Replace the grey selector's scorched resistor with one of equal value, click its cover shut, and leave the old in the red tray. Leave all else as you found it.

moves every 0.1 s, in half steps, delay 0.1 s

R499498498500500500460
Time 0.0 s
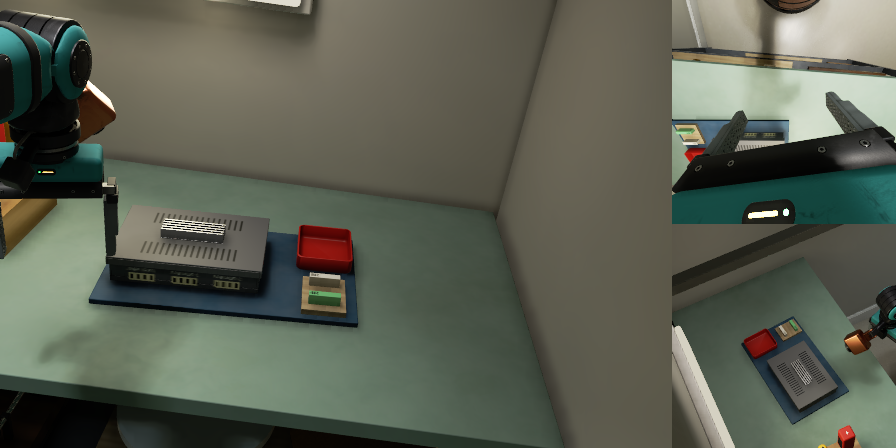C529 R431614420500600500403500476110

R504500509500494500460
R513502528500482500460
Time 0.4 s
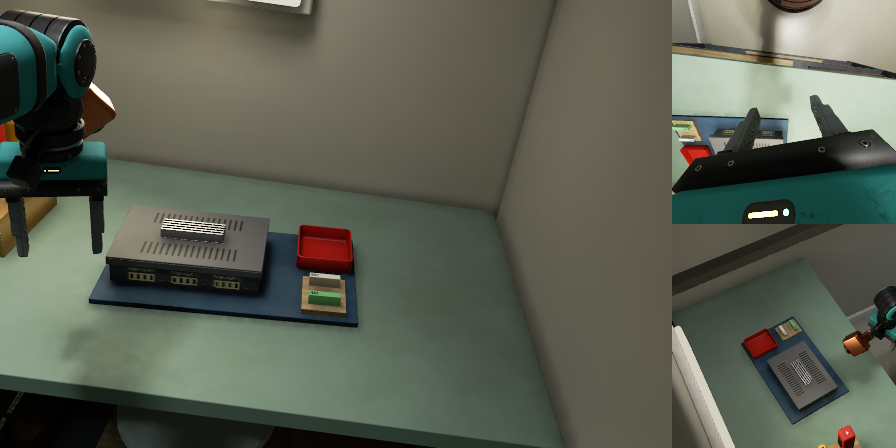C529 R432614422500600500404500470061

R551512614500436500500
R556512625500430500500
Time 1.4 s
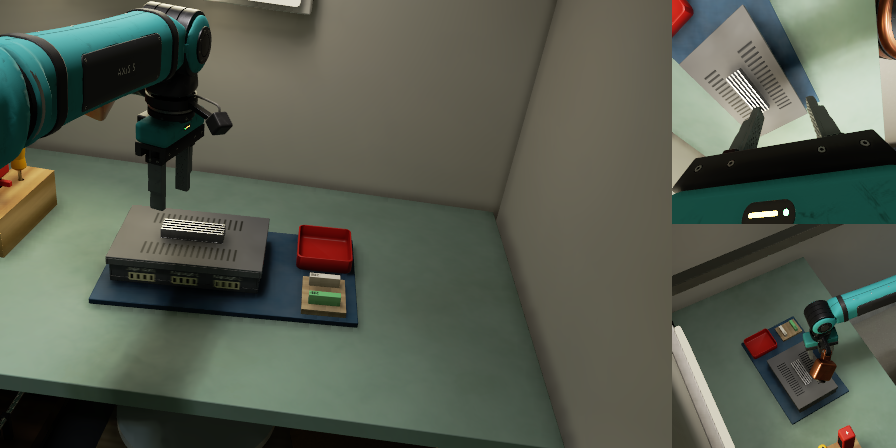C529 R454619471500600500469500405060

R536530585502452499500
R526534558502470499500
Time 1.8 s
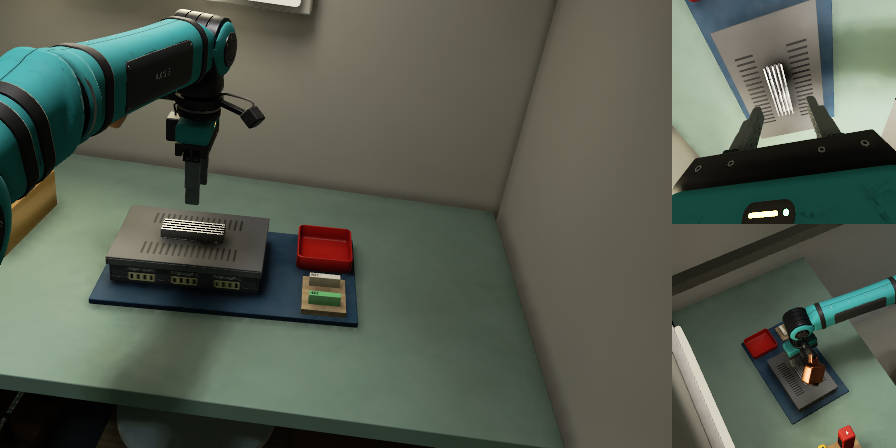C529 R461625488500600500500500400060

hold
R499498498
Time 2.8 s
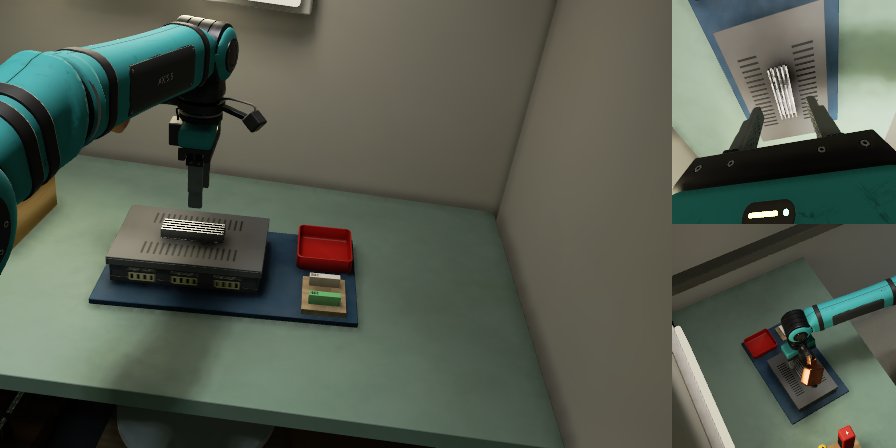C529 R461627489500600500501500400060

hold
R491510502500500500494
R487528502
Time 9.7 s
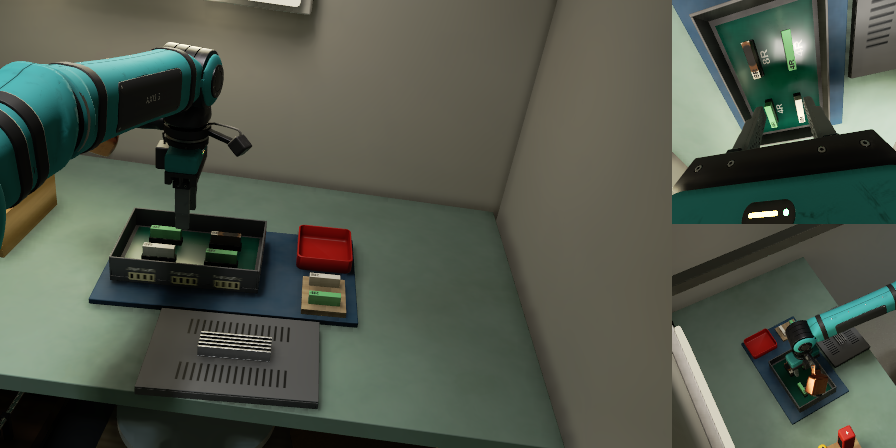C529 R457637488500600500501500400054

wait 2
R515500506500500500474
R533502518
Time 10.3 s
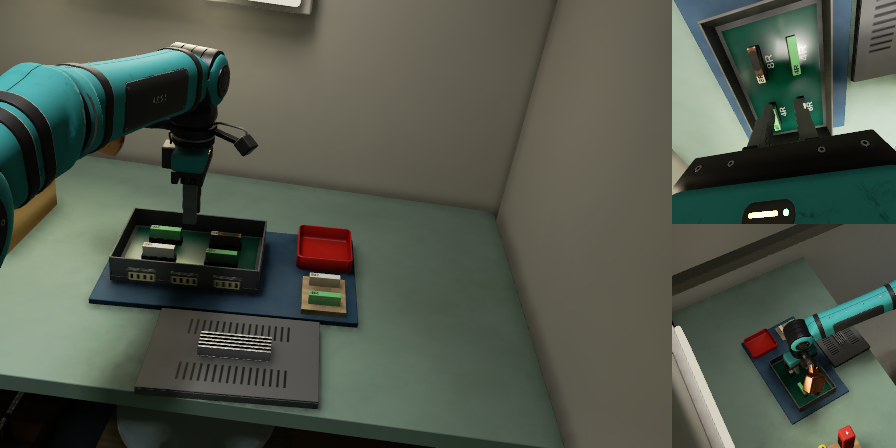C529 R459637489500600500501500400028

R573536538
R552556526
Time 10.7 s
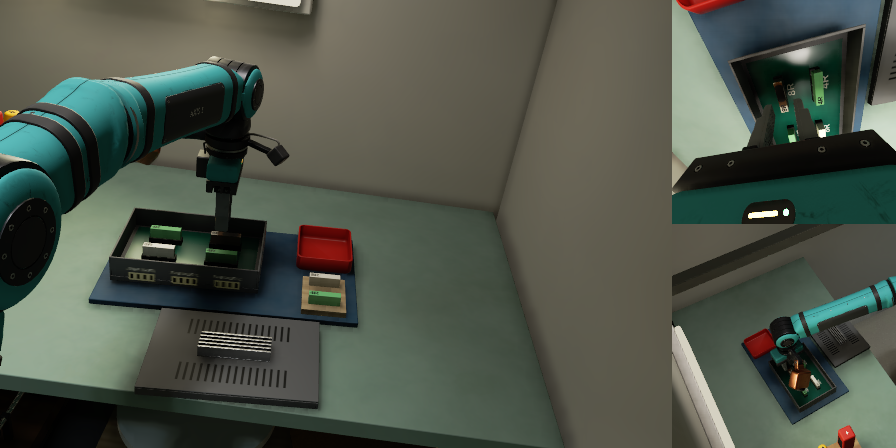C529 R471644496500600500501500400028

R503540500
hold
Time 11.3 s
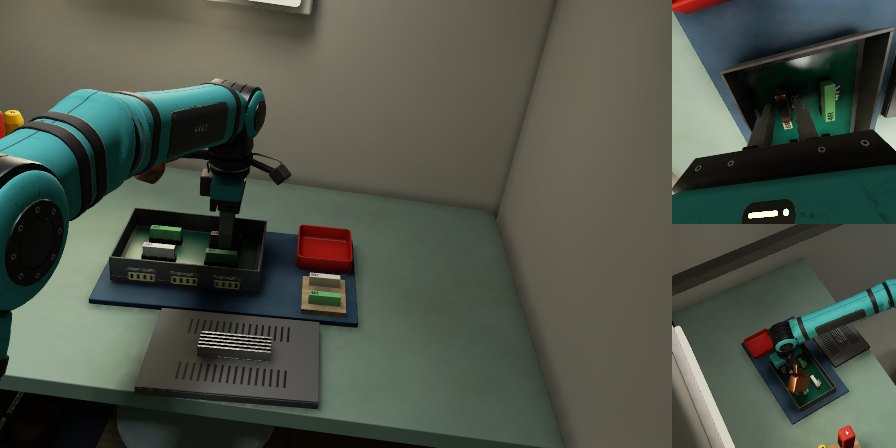C529 R472651497500600500501500400026

hold
hold
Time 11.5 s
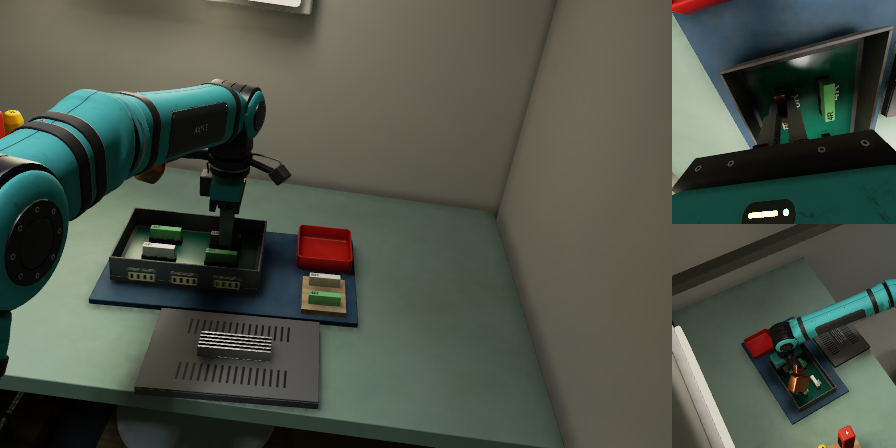C529 R472651496500600500501500400011

R499496498
R499486498
R499470498
R507444500
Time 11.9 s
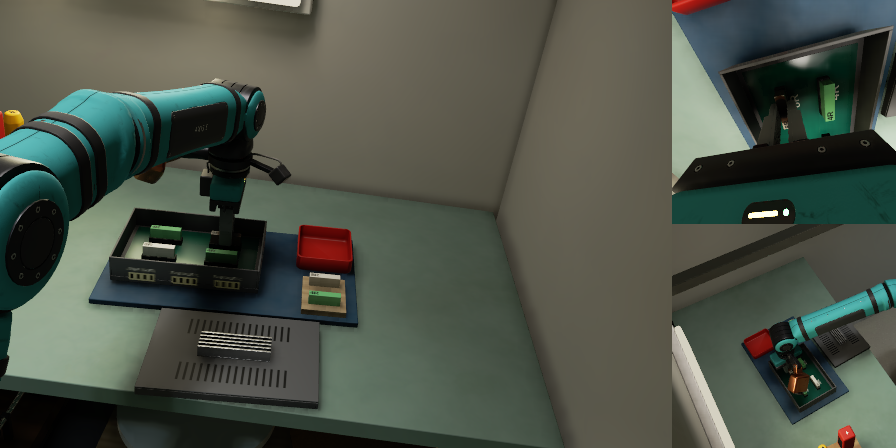C529 R472651496500600499501499400011

R520422503
R552428509
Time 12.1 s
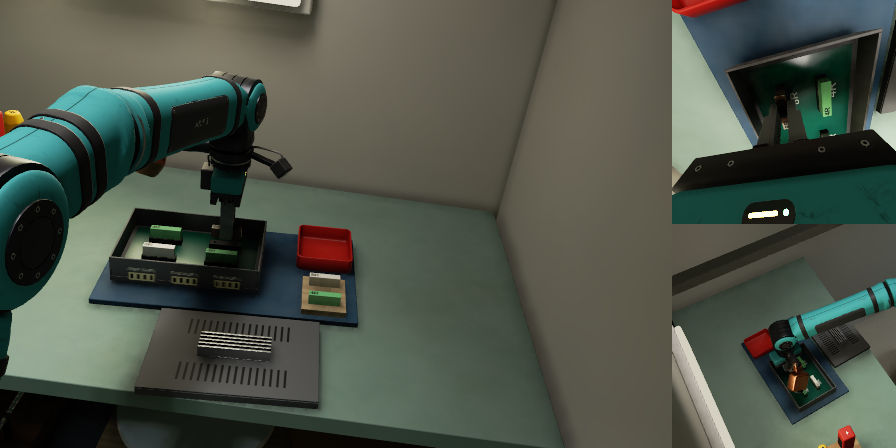C529 R473646497500600500500500400011

R584452515
R610476520
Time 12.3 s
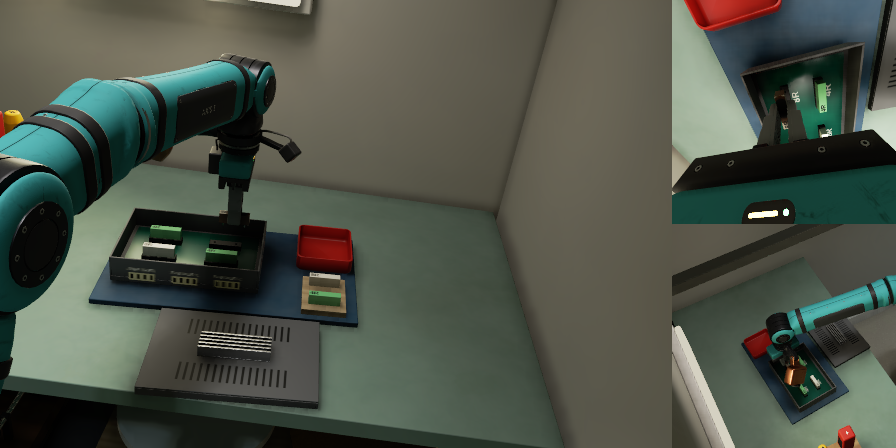C529 R475641497500600500500500400011

R618488521
R621494522
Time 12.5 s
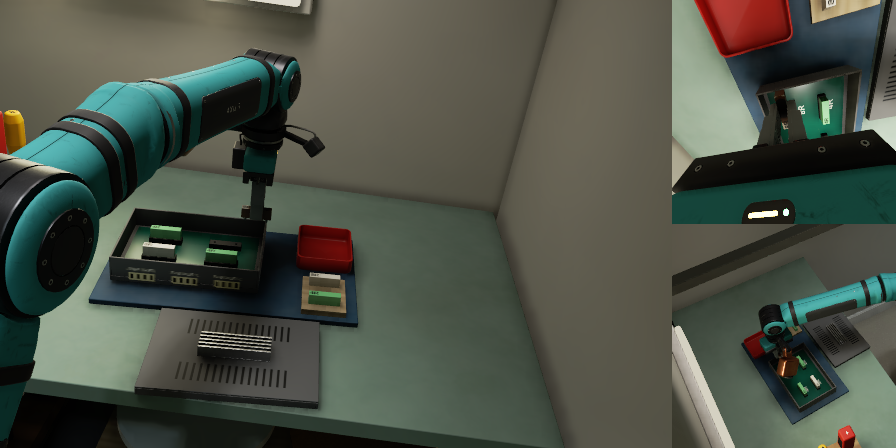C529 R484638499499600500500500400011

R618498521
R611510522
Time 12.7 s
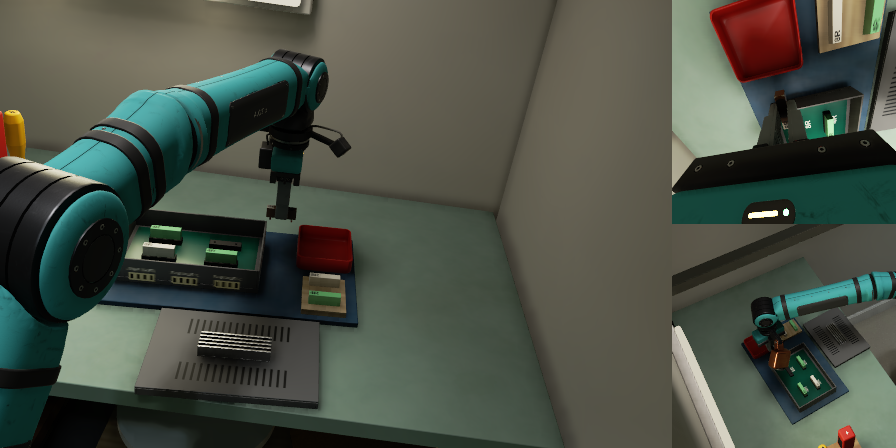C529 R497638502499600500500500400011

R598522517
R567532512
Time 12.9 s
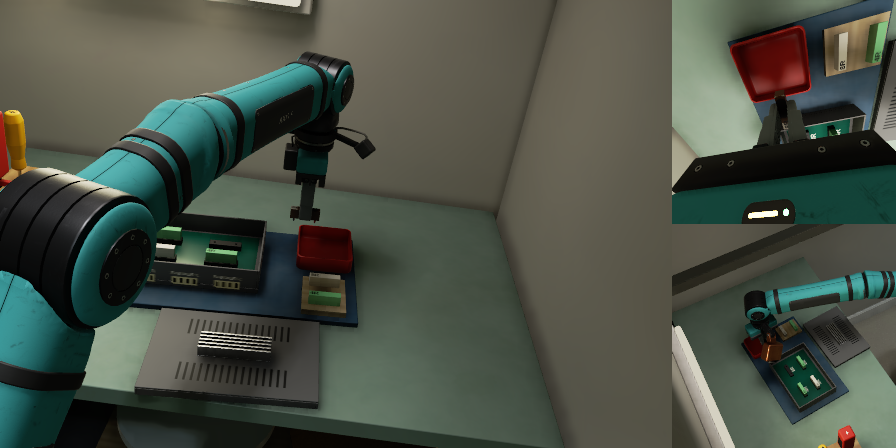C529 R504639503499600500500500400011

R538532504
R513522500
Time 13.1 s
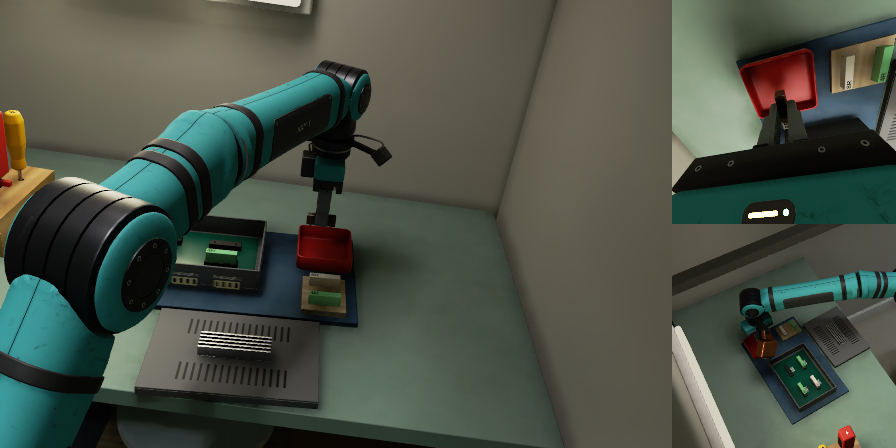C529 R512642505499600500500500400011

hold
hold
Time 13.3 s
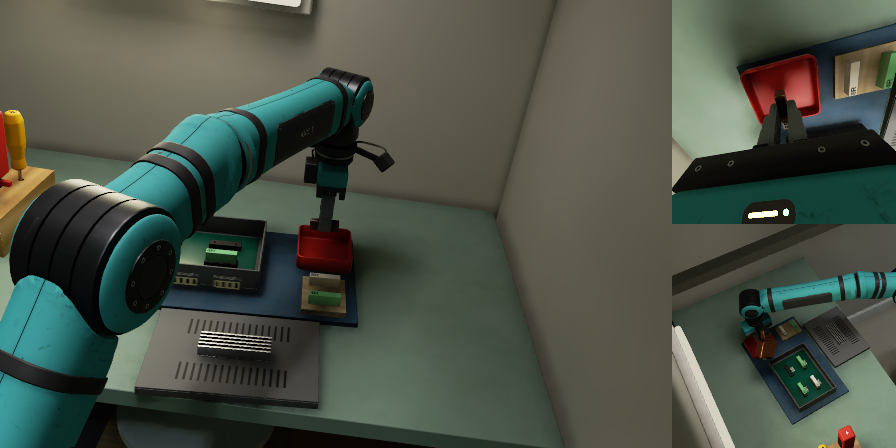C529 R513644505500600500500500400011

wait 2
R506504498
R510512497
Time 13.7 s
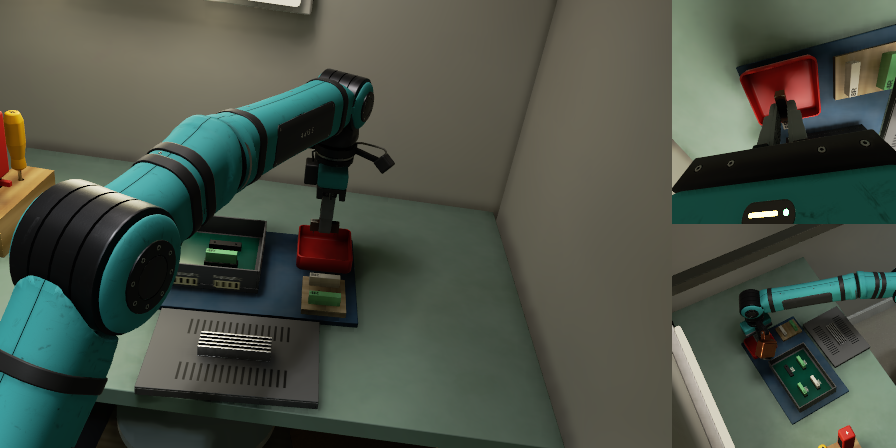C529 R513645505500600500500500400011

R513526498
R509536498
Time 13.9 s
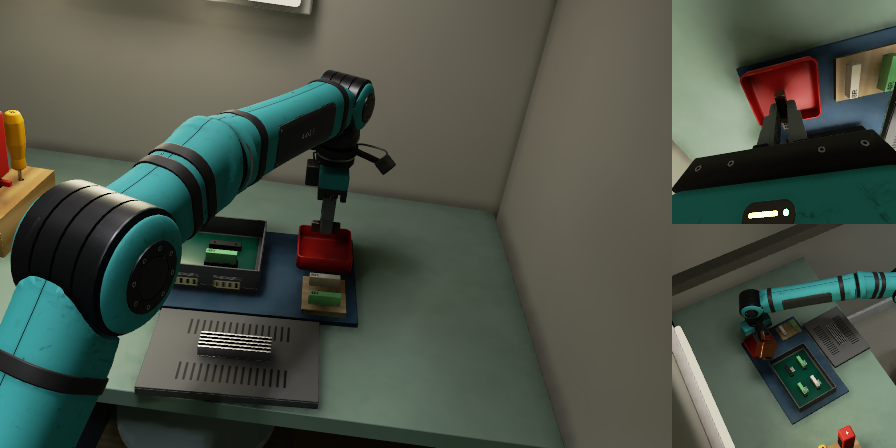C529 R514646505500600500500500400011

R503540498
R500536497
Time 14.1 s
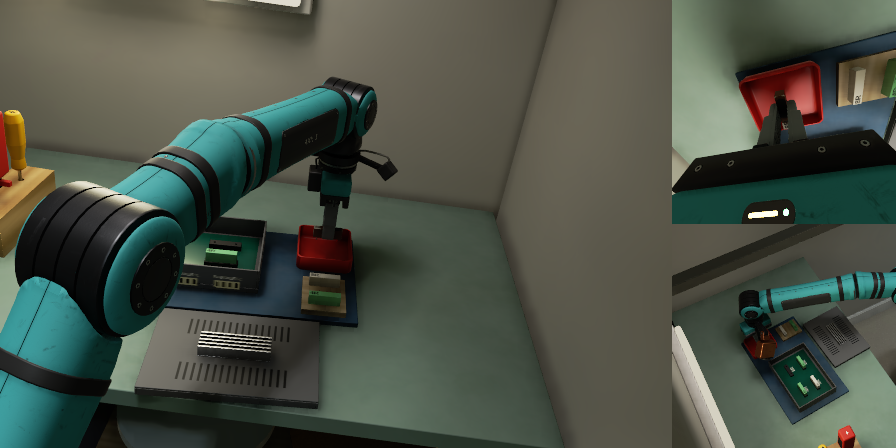C529 R515648505500600500500500400011

R500524497
R500512497500500500517
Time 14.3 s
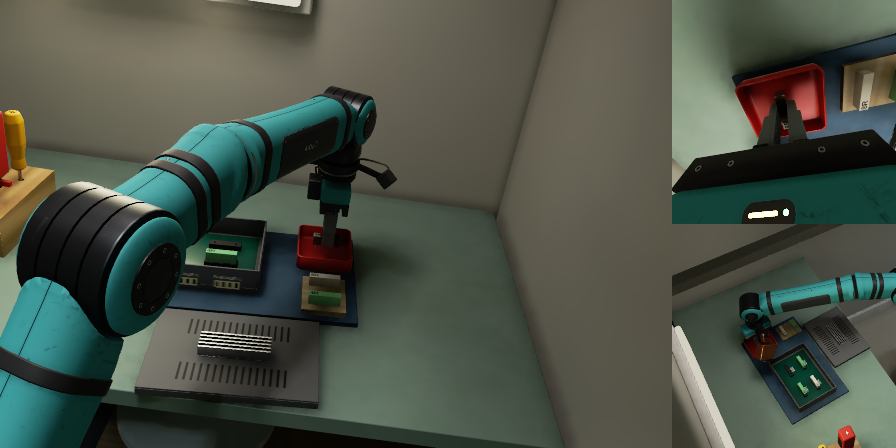C529 R515652505500600500500500400011

hold
hold
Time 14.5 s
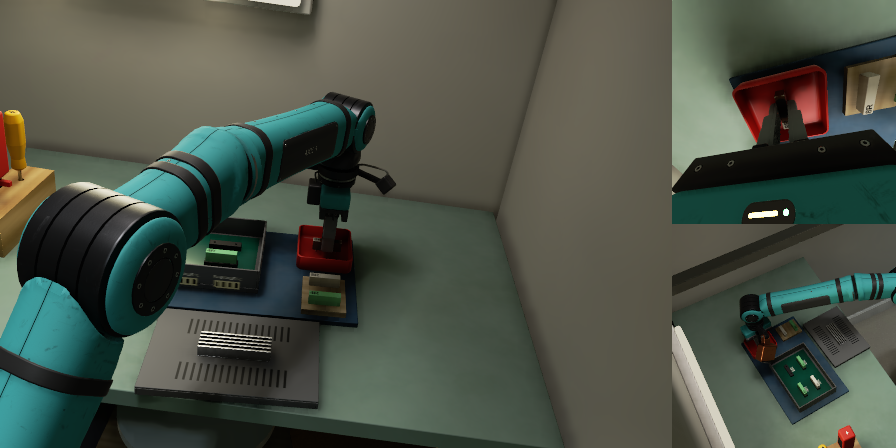C529 R516654505500600500500500400021

hold
hold
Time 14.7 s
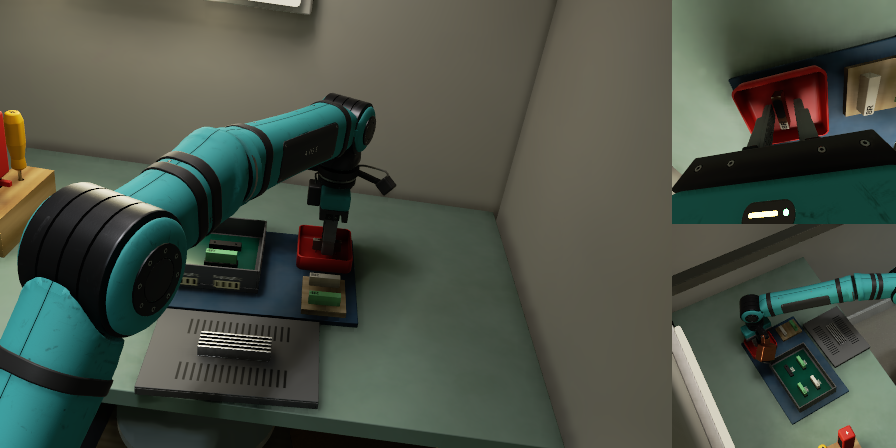C529 R516654505500600500500500400028

hold
R498478497
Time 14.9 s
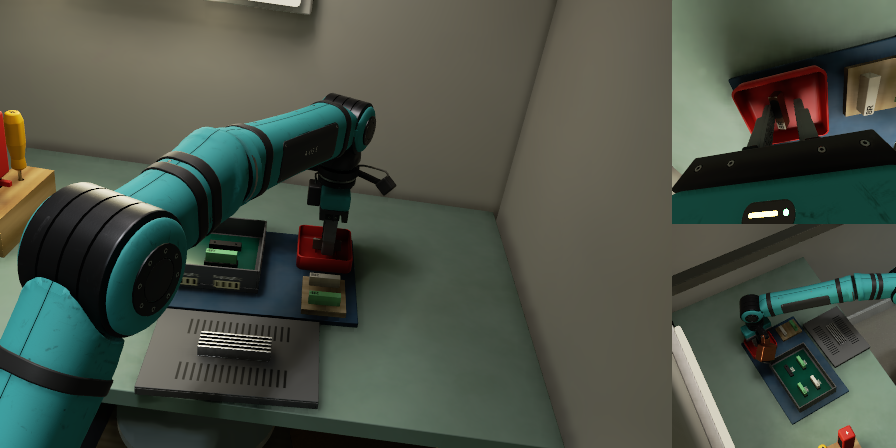C529 R516654505500600499500499400028

R497460490
R497442462
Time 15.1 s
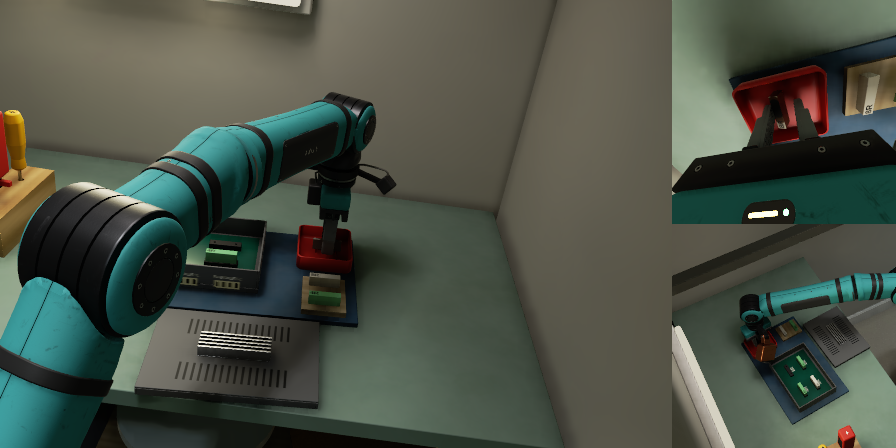C529 R516654505500600499500499400028

R497440430502498499500
R496454405
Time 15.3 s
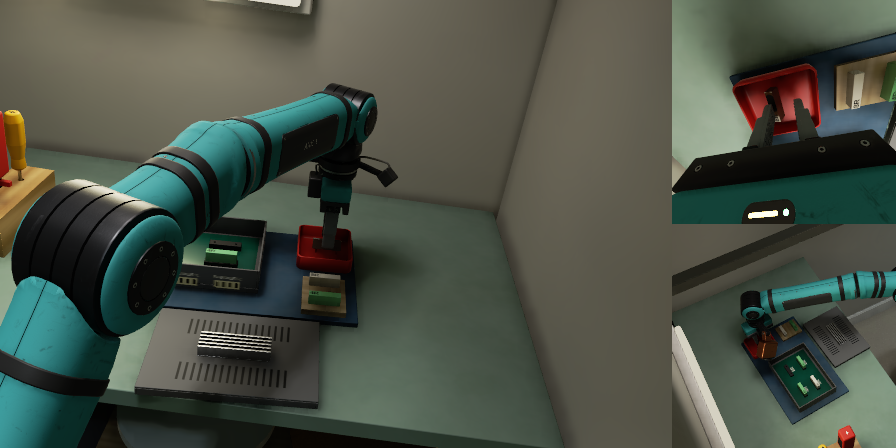C529 R515649502500600499500499400028

R495474396
R495492406
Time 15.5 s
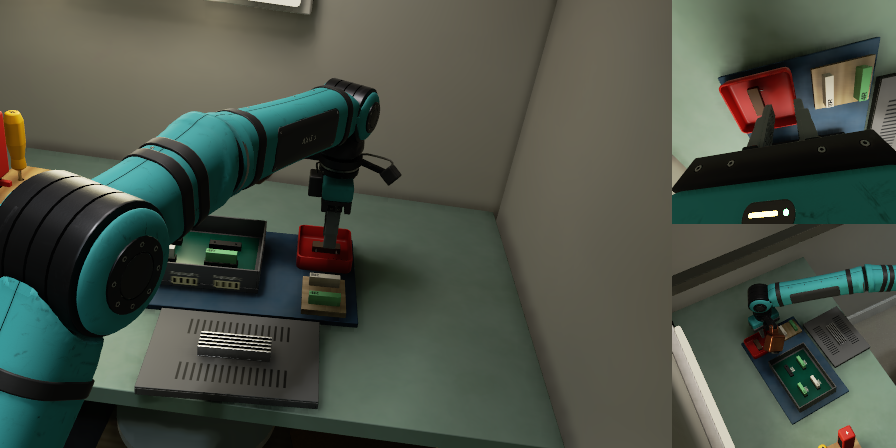C529 R516645496500600500501500400028

R496500421
R497506440
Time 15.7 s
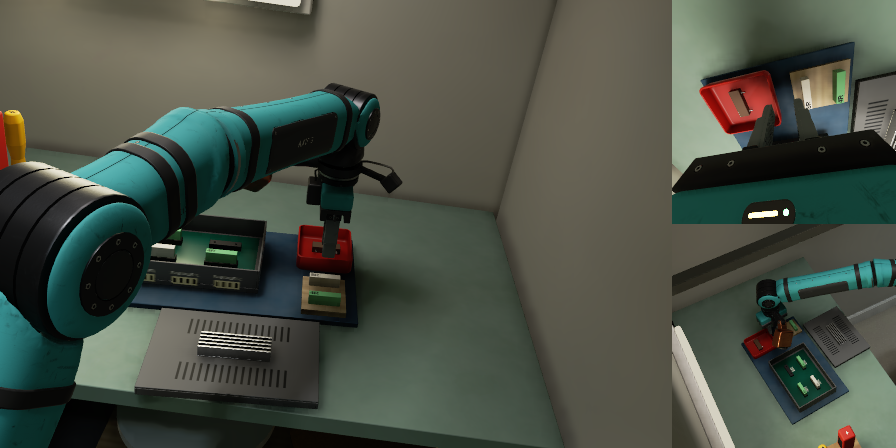C529 R515645486500600500501500400028

R498510454
R498508471
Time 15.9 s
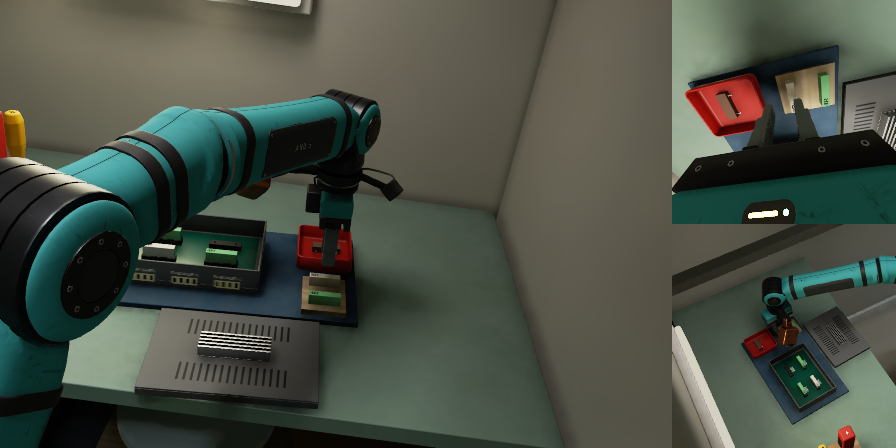C529 R515645482500600500501500400028

hold
hold
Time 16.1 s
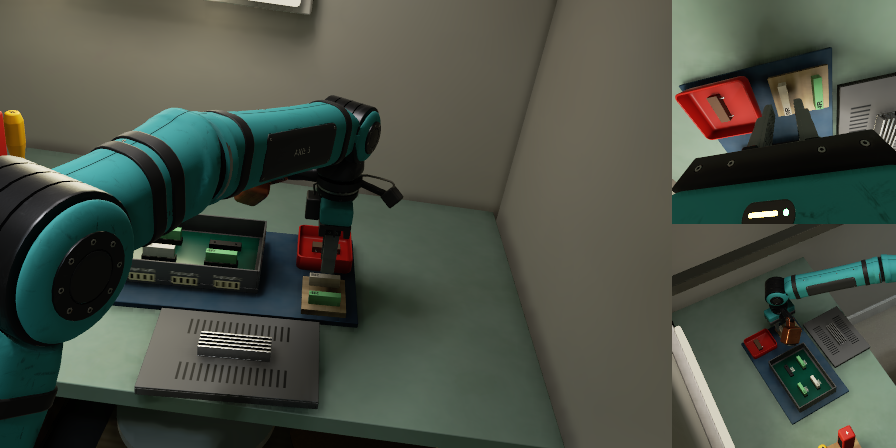C529 R515647479500600500501500400028

R499498498
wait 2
R499510498
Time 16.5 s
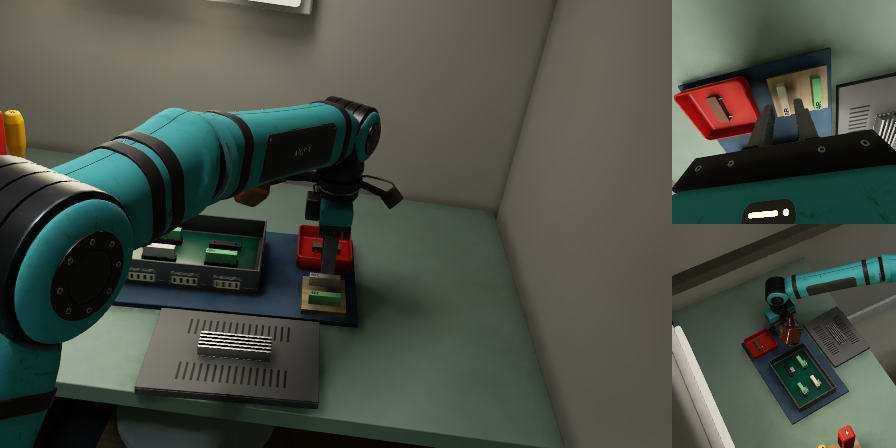C529 R515647479500600500501500400028

R499526498
R496540498
